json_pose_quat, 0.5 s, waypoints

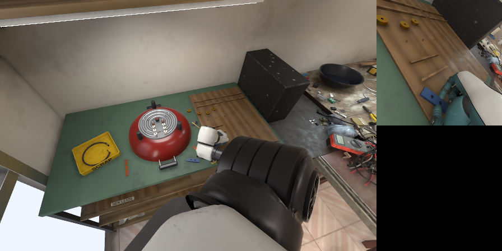R 211 -512 7, 0 0 -100, -16 -99 0, 6, tips 18 32 107, 18 60 108, 6 45 63, -10 42 56, -22 42 51. Base. Head -51 51. Camera 37 -65 732, 40 -49 -78, -78 -63 0
{"arm": {"position": [0.211, -0.512, 0.007], "rotation": [0.001, -0.997, 0.079, 0.000], "gripper": 0.006, "thumb": [0.018, 0.032, 0.107], "index": [0.018, 0.060, 0.108], "middle": [0.006, 0.045, 0.063], "ring": [-0.010, 0.042, 0.056], "little": [-0.022, 0.042, 0.051]}, "base": [0.000, 0.000, 0.000], "head": [-0.890, 0.888]}

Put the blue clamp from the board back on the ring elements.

{"arm": {"position": [0.222, -0.510, 0.032], "rotation": [0.000, -0.997, 0.079, 0.000], "gripper": 0.000, "thumb": [0.018, 0.037, 0.104], "index": [0.019, 0.053, 0.105], "middle": [0.006, 0.045, 0.062], "ring": [-0.010, 0.043, 0.056], "little": [-0.021, 0.042, 0.051]}}
